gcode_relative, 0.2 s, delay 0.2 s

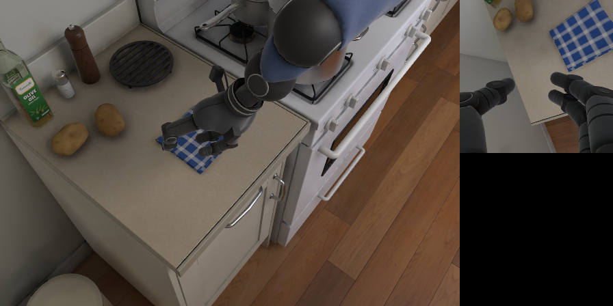R 857 151 1093, 48 22 -85, -44 -77 -46, 53, tips 0 -45 177, 15 31 178, -15 31 178. Camera 498 475 1768, 35 -44 -83, -78 -63 0

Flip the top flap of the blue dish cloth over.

G91 G1 X36.5 Y-22.9 Z-19.5 A2.6 B3.3 C-1.8 S37.0
M100 (thumb) 0.0 -2.5 -0.9
M100 (index) 0.0 -1.2 -1.0
M100 (middle) 0.0 -1.2 -1.0
